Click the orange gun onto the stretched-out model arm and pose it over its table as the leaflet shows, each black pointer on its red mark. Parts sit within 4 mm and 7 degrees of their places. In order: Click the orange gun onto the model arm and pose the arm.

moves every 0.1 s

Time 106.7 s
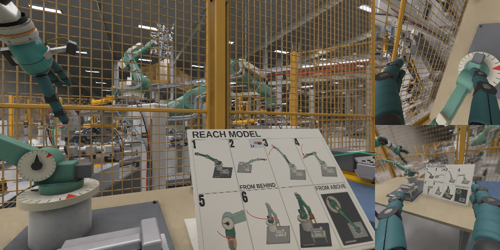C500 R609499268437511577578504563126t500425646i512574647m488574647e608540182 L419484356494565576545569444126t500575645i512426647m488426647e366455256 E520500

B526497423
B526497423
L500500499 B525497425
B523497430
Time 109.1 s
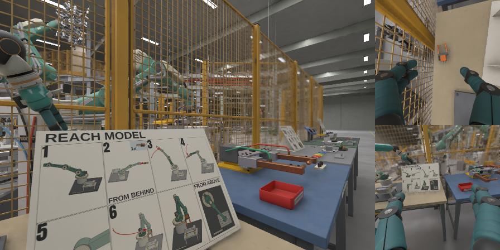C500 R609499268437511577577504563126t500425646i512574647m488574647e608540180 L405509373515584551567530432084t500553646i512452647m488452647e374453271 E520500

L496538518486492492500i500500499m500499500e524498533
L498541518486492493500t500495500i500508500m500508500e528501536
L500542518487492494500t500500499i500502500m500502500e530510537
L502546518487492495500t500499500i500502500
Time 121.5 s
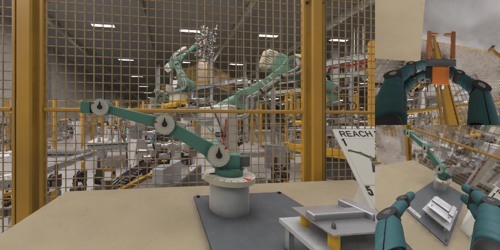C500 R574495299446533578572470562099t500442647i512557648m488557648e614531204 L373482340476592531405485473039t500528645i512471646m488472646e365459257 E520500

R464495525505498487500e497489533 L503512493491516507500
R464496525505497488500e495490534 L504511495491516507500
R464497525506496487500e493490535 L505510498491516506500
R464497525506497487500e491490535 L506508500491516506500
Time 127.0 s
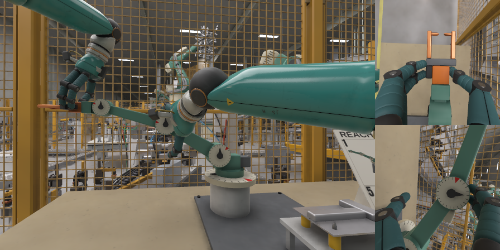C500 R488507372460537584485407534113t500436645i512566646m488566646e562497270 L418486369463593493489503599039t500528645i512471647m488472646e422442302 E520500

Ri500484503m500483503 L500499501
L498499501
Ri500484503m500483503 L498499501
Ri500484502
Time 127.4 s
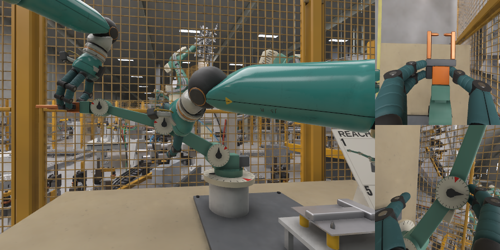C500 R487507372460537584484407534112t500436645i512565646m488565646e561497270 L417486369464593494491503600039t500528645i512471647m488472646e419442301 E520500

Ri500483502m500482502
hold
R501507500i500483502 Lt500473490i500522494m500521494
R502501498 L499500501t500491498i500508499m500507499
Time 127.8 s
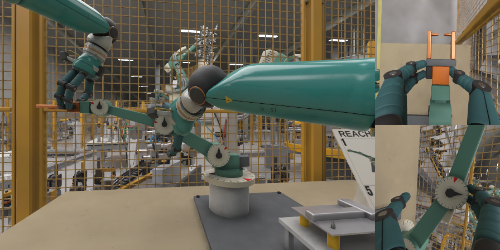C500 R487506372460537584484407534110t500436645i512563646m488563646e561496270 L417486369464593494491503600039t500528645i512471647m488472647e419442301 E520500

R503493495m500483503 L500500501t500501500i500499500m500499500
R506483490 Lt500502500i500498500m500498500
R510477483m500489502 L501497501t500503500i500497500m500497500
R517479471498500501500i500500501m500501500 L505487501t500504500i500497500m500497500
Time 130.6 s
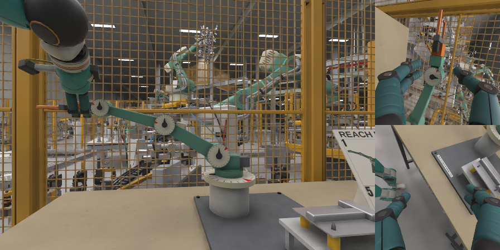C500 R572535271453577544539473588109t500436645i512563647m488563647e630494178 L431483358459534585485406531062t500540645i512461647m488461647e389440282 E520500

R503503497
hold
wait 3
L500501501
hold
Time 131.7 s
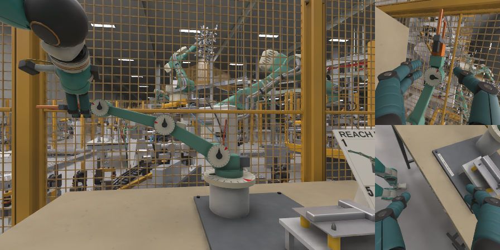C500 R573536271453577544539474588109t500436645i512563647m488563647e630493177 L431483359459534585485406531062t500540645i512461647m488461647e389440282 E520500

L489510522t500495500e496511504
L485512527t500484498i500512498m500512498
L485509525t500495500i500505500m500505500
L491508515500500500500t500496500i500505500m500505500
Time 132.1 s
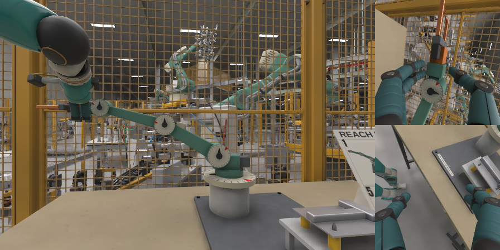C500 R573536271453577544539474588109t500436645i512563647m488563647e630493177 L425488369459534585485406531043t500529644i512469646m488470646e388444283 E520500

L498502505t500497501i500504501m500504501
hold
L500500500t500496500i500505500m500505500
Lt500495500i500505500m500505500
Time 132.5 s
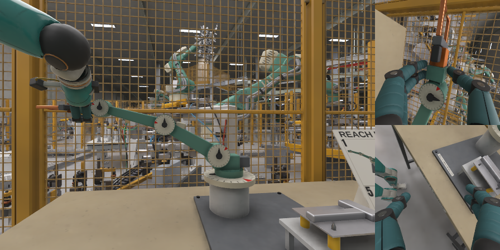C500 R573536271453577544539474588109t500436645i512563647m488563647e630493177 L425488370459534585485406531037t500527645i512473647m488473647e388444284 E520500

Lt500500501i500505500m500505500
Lt500501500i500505500m500505500
Lt500490497i500507498m500507498
L501498500t500476490i500516494m500516494
L505487501500500503500t500465483i500524490m500525490
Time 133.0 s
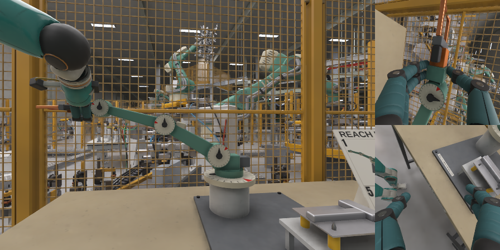C500 R573536271453577544539474588109t500436645i512563647m488563647e630493177 L425488370459534584485406531030t500524645i512476647m488477647e388444283 E520500

L511474501499500508500t500466483i500526489m500526489
L519460502499500512500t500468485i500528489m500528489
L525451502499500514500t500469485
L529450502499500515500e530477507
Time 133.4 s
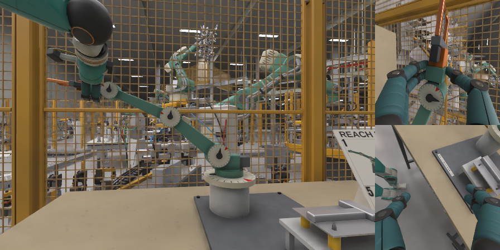C500 R573536271453577544539474588109t500436645i512563647m488563647e630493177 L433471371454528584502406533029t500522644i512476647m488476647e395439286 E520500

L531452503499499515500e534476507
L532456504499499515500e539477507
L535457504499500515500e540478505
L538457504499500515500
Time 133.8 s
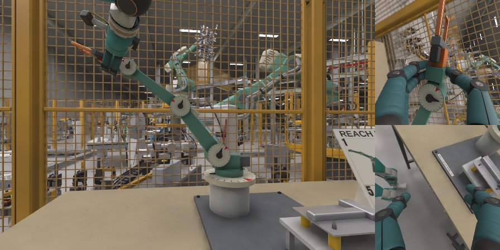C500 R573535271453577544539474588109t500436645i512563647m488563647e631493177 L447452373448519583523409535029t500522644i512476647m488476647e411429288 E520500

L539460503499499515500
L540463504499499515500
L541465504499500514500
L544467505500500514500
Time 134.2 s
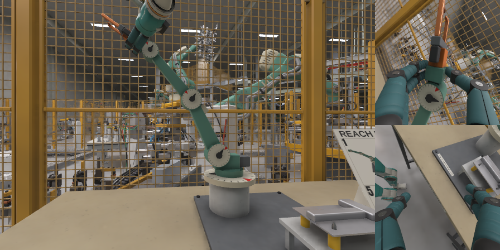C500 R573535271453577543539474588109t500436645i512563647m488563647e631493177 L465438375445511583542418538029t500522644i512476647m488476647e430423290 E520500

L545469504500500514500
L537475503500500512500
L524483502500500508500
L503495500501499500500e508498498
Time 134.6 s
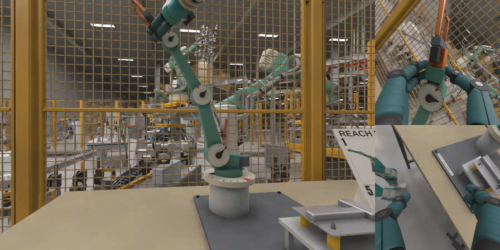C500 R573535271453577543539474588109t500436645i512563647m488563647e630493177 L479430376444504583554426540029t500522644i512476647m488476647e447422290 E520500

L485506498502500491500
L472517497503500484500
L466524497503500481500
L466530498502499480500
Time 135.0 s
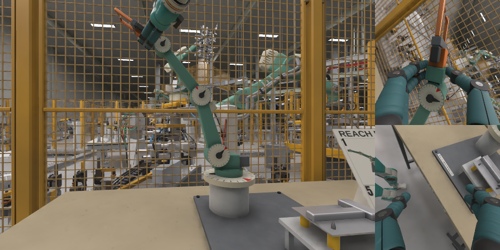C500 R573535271453577544539474588109t500436645i512563647m488563647e630493177 L470437375446512583537414536029t500522644i512476647m488476646e438422290 E520500

L469532498501499479500
L472534498502500479500
L475536498502500480500
L478539498501500480500e469513502
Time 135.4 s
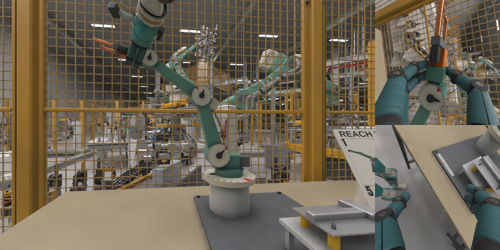C500 R573535271453577544539474588109t500436645i512563647m488563647e630493178 L459451374451525584510406533029t500523644i512476647m488477646e423427292 E520500

L482539499501500480500e472514501
L487538499501500480500e474514501
L489541499501500480500e476516501
L493539499502501480500
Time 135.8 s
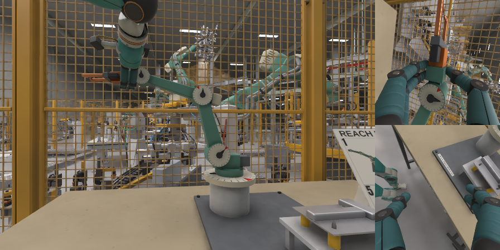C500 R573535271453577543539474588109t500436645i512563647m488563647e631493178 L453467373460535585481406530029t500523644i512477647m488477646e411433292 E520500

L496539499501501481500
L499540499501501481500
L502541499501501481500
L505540500501501481500
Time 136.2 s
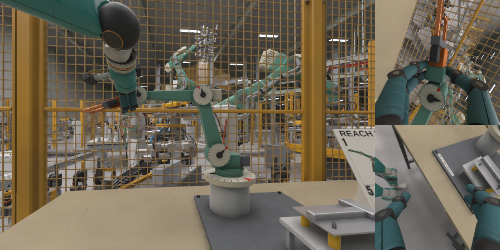C500 R573535271453577543539474588109t500436645i512563647m488563647e631493177 L452484373471541586456414526029t500523644i512477647m488477646e404441293 E520500

L508537500501501480500
L509531500501501480500e493512502
L509521500501501481500
L507511499501501481500
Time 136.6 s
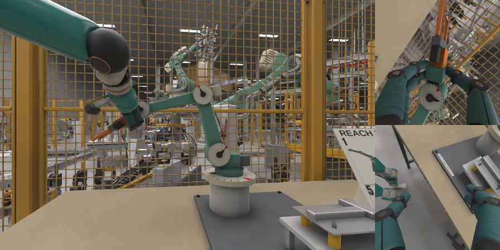C500 R573535271453577543539474588109t500436645i512563647m488563647e631492177 L455496374483545588433429524029t500523644i512477647m488477647e400446294 E520500

L506506499501501480500
L506505500502501480500
L507504500502501480500
L507504500501501480500
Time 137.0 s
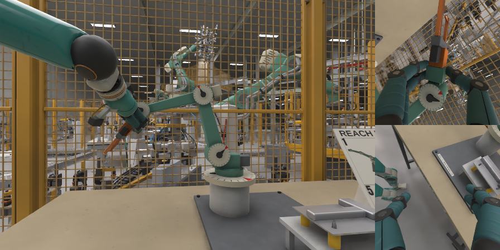C500 R573535271453577543539474588109t500436645i512563647m488563647e631493177 L457499374496545589415451521029t500523644i512476647m488477647e395450293 E520500

L507504500501501480500
L508504499502501480500t500470486i500528488m500528488
L508504499502502480500
L508503500501502480500
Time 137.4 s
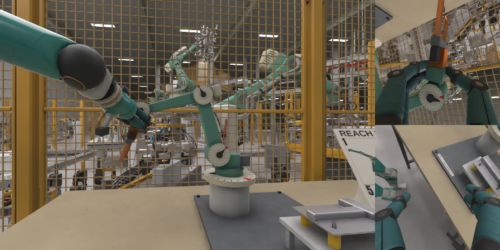C500 R573535271453577543539474588109t500436645i512563647m488563647e631493177 L460500374509540591405477520029t500523644i512476647m488477647e391454291 E520500

L508503500501502481500
L508503499502501481500e496505498
L509502499502502481500e496506498
L508501499501502485500
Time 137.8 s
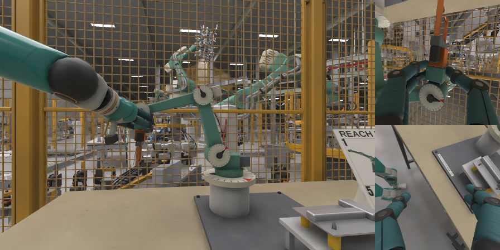C500 R573535271453577544539474588109t500436645i512563647m488563647e631493177 L463502375519533592402503519029t500523644i512476647m488477647e389458290 E520500

L505501499500502489500
L503501499500502494500
L502500499
hold
hold
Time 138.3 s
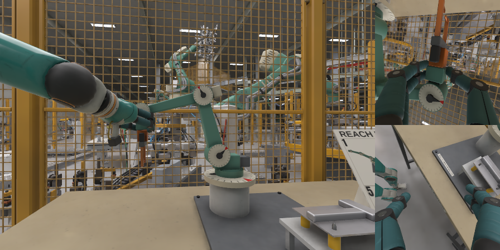C500 R573535271453577543539474588109t500436645i512563647m488563647e631493177 L464502375522531593403511520029t500523644i512477647m488477647e388459290 E520500

L501500499500501502500
L501502499t500476491i500522492m500521492
L501502499500502502500t500492498i500508498m500507498
Lt500501500i500499500m500499500
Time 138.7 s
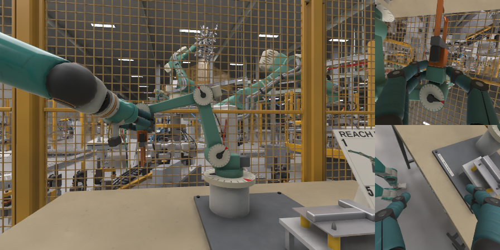C500 R573535271453577544539474588109t500436645i512563647m488563647e631493177 L464502375522531593402509520031t500524645i512476647m488477647e388459290 E520500

Lt500502500i500498500m500498500
L500501500t500502500i500497500m500497500
Lt500503500i500496500m500496500
Lt500512500i500488500m500488500
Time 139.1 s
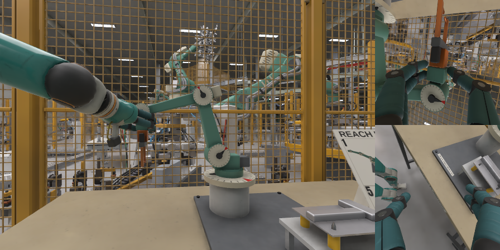C500 R573536271453577543539474588109t500436645i512563647m488563647e630493177 L464502375523532592403508521038t500528645i512472647m488473647e388459290 E520500

Lt500514500
Lt500509501
Lt500503501
Lt500502500i500496499m500495500
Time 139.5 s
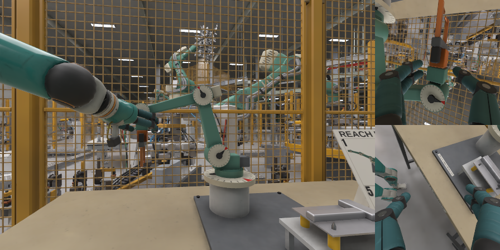C500 R573535271453577544539474588109t500436645i512563647m488563647e630493177 L464503375523532592403508521059t500539646i512463647m488464647e388459290 E520500

L500501501499504501500t500510500i500488500m500488500
L502503502498509503500t500512500i500487500m500487500
L503504502497514504500i500490500
L505505502496517505500
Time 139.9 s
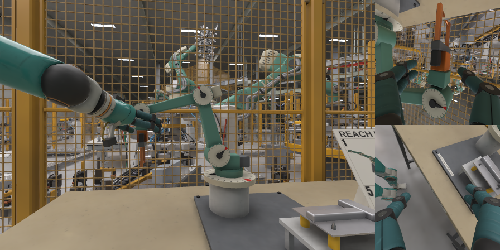C500 R573535271453577544539474588109t500436645i512563647m488563647e630493177 L465504375535536587407505535082t500550646i512451647m488451647e386459288 E520500

L506504503496518506500
L508505503496518506500
L509505502495518505500m500499500
L510504499495517505500
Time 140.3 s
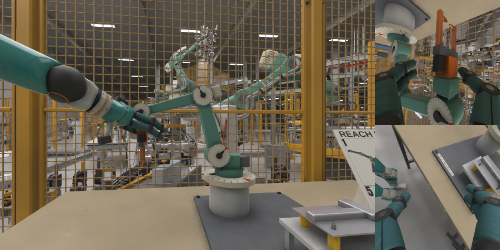C500 R573536271453577543539474588109t500436645i512563647m488563647e630493177 L469506376553545572419501559084t500551646i512450647m488450647e386456287 E520500

L510501488495511506500
L510500474494503507500
L514499459492495507500e503481494
L518499450491490507500e505484497
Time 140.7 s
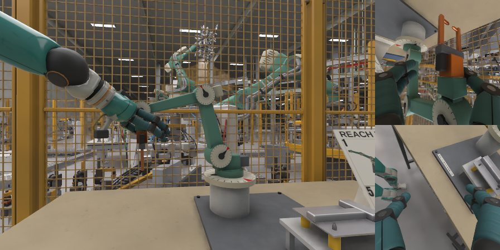C500 R573536271453577544539474588109t500436645i512563647m488563647e631493177 L475507364549556566420500560086t500553646i512450647m488450647e388447285 E520500

L521499448491487507500e511484502
L524500449491487507500t500498500e521482508
L527499452491488506500e531479513
L531498454492489505500e541476514
